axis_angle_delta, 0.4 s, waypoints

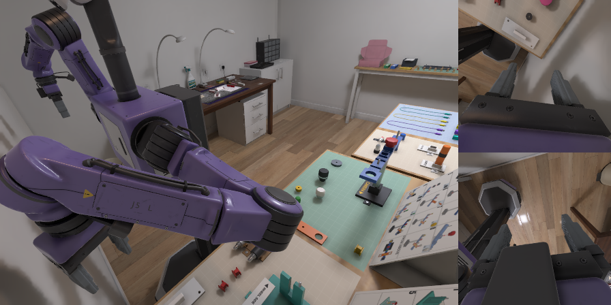R 204 -487 397, 0 0 -100, 0 -100 0, 94. L 285 366 333, 0 -4 -100, 92 38 -2, 62. Base. Camera 245 695 682, -53 -66 -53, -74 67 -10

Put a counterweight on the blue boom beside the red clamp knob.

right position: 0.0 0.0 0.0; rotation: -0.99 -0.14 0.00 0.1
left position: 0.4 10.4 -6.8; rotation: 0.05 0.02 1.00 20.7; gripper: 6.8
base: 0.0 0.0 0.0
